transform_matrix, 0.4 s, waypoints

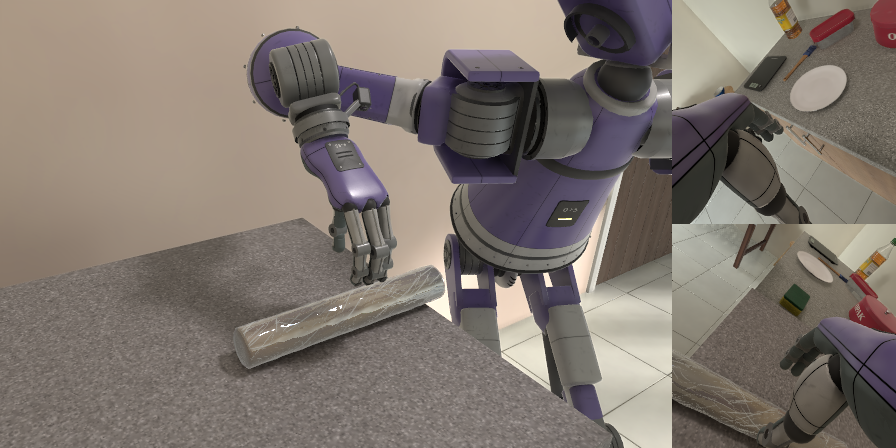R 312 -401 100, 0 0 -100, 90 43 0, 67, tips 15 6 125, 21 88 126, 4 88 125, -12 89 122. L 585 -7 239, 0 0 -100, -100 0 0, 96, tips 15 12 123, 21 -106 124, 4 -106 125, -13 -107 122. Camera 891 -483 406, -91 9 -41, 9 100 2
right matrix: -0.429 0.903 0.003 0.312 0.903 0.429 0.002 -0.401 0.000 0.004 -1.000 0.100; gripper: 0.067; thumb: 0.015 0.006 0.125; index: 0.021 0.088 0.126; middle: 0.004 0.088 0.125; ring: -0.012 0.089 0.122
left matrix: 0.000 -1.000 -0.001 0.585 -1.000 0.000 -0.001 -0.007 0.001 0.001 -1.000 0.239; gripper: 0.096; thumb: 0.015 0.012 0.123; index: 0.021 -0.106 0.124; middle: 0.004 -0.106 0.125; ring: -0.013 -0.107 0.122

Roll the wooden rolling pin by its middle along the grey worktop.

right matrix: -0.460 0.888 0.003 0.310 0.888 0.460 0.002 -0.404 0.000 0.004 -1.000 0.082; gripper: 0.068; thumb: 0.015 0.005 0.124; ring: -0.012 0.088 0.122
